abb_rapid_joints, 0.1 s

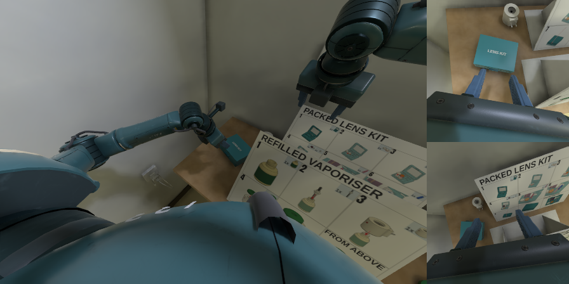R joints 110 33 -94 109 79 -98 -79, 488 -146 351, 43 -24 -87, -46 -89 2, 70. L joints 44 41 -56 115 -131 71 18, 480 99 149, 42 -36 -83, -67 -74 -2, 48. Torso joints 454. Base. Head 17 49. Camera 104 23 579, 63 19 -75, 29 -96 0
T_ROB_R: MoveAbsJ [110.0,32.8,-94.1,108.8,79.3,-98.4,-79.4], vmax, fine, tool0;
T_ROB_R: g_MoveTo 70.1;
T_ROB_L: MoveAbsJ [44.4,41.1,-55.8,114.8,-131.0,71.4,18.0], vmax, fine, tool0;
T_ROB_L: g_MoveTo 48.0;
Set_torso [453.9];
Set_base [0.0,0.0,0.0];
Set_head [17.0,48.9];

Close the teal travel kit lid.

T_ROB_L: MoveAbsJ [42.5,45.6,-54.5,123.1,-130.5,73.4,21.6], vmax, fine, tool0;
T_ROB_L: g_MoveTo 79.5;
Set_base [0.2,0.1,0.0];
